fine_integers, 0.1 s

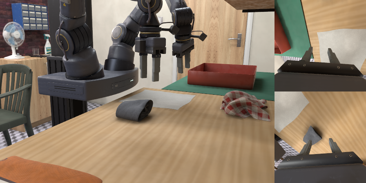R 415 -268 149, 0 0 -100, 83 -56 0, 60. L 425 92 132, 0 26 -96, -21 -94 -26, 52. Base. Camera 739 -1002 281, -44 87 -22, 89 45 0
41540,-26767,14860,-27759,-14696,28,5994,42458,9204,13218,-28598,3013,441,5233,0,0,0

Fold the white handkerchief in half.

39881,-23080,13182,-26875,-16226,48,4294,40811,9667,11879,-28483,7026,746,4033,-2,-10,-1
